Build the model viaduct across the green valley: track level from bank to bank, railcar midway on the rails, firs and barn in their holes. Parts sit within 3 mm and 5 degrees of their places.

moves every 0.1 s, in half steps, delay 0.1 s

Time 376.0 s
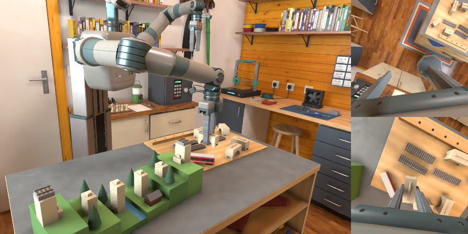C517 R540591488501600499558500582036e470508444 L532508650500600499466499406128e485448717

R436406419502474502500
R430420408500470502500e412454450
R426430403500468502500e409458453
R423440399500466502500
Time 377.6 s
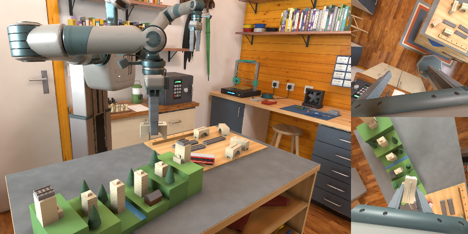C517 R486562420501600500481500598036e403501421 L532508650500600499466499406128e486448718

R413514385498462502500
R413516385498462502500
R415520385500462500500
R414524387500462500500
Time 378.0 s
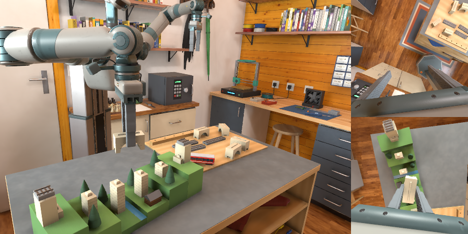C517 R471564401501600500460500591036e391504421 L532508650500600499466499406128e486448718

R414528387498462500500
R416534390498462500500
R422540392498464500500
R432550408498470502500
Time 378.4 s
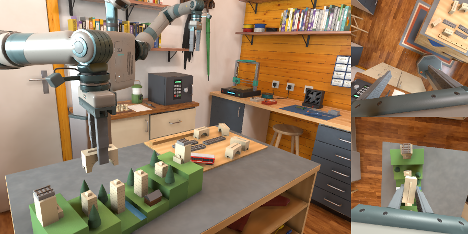C517 R456568383501600501440500580036e383507422 L532508650500600499466499406128e486448718

R446554424498476502500
R466550451498484502500
R484540472
R495526489500496500500
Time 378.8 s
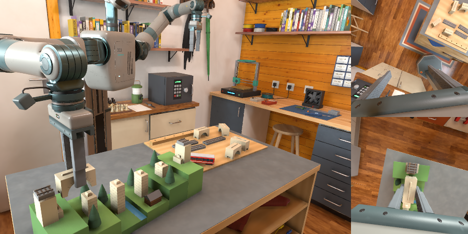C517 R448575372500600500431500572036e382508422 L532508650500600499466499406128e486448718

hold
hold
R501504496
hold
hold
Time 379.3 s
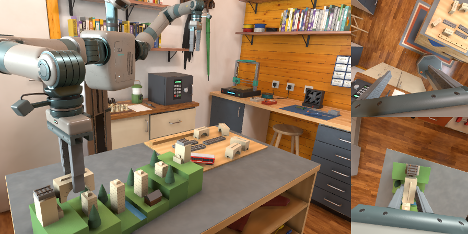C517 R447578371501600500429500571036e382509422 L532508650500600499466499406128e486448718

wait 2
R499506494
R497508492
R495512491
R495512491
